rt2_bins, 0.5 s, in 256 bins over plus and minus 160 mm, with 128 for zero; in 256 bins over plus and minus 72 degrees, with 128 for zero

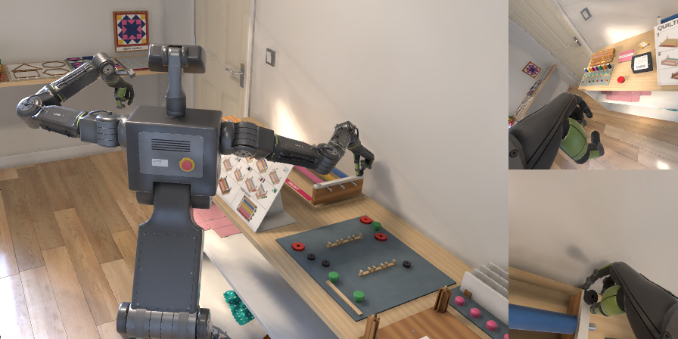R 474 -700 928, -1 0 -100, 28 -96 0, 8, tips -2 30 125, 32 61 126, 7 45 69, -10 42 62, -21 40 56. L 400 267 1168, 0 -1 -100, -96 27 0, 16, tips 17 -26 107, 17 -69 108, 6 -44 74, -10 -40 66, -22 -39 60. Base. Camera -1476 -281 1857, 90 1 -44, 4 -100 6

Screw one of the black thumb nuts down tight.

0 128 128 128 128 128 128 255 135 131 128 123 125 127 128 128 128 128 128 128 128 128 128 128 128 128 128 128 128 213 128 128 128 128 128 128 128 128 128 128 128 128 128 128 128 128 128 128
